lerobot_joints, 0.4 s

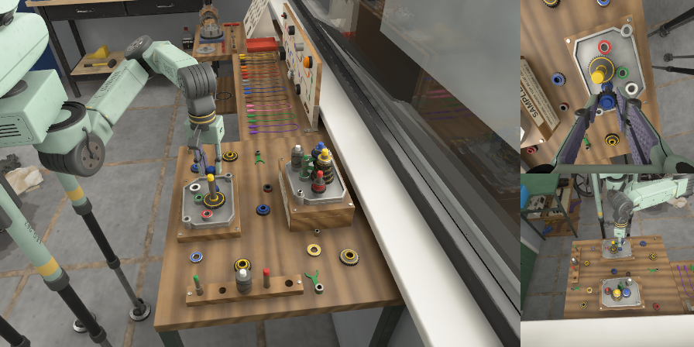R joints -65 106 67 130 63 97 41, 556 -22 138, 0 0 -100, -94 34 0, 29. Torso joints 618. Base. Camera 602 -745 708, 9 76 -65, 99 -15 -3
{"j1.pos": -65.3, "j2.pos": 105.7, "j3.pos": 67.5, "j4.pos": 129.5, "j5.pos": 63.4, "j6.pos": 96.6, "j7.pos": 41.2, "grip.pos": 24, "t1.pos": 618.5, "forward.pos": 0.0, "left.pos": 0.0, "turn_left.pos": 0.0}

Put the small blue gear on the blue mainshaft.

{"j1.pos": -65.4, "j2.pos": 103.3, "j3.pos": 72.4, "j4.pos": 132.4, "j5.pos": 68.3, "j6.pos": 93.7, "j7.pos": 40.3, "grip.pos": 16, "t1.pos": 618.5, "forward.pos": -0.1, "left.pos": 0.0, "turn_left.pos": 0.0}
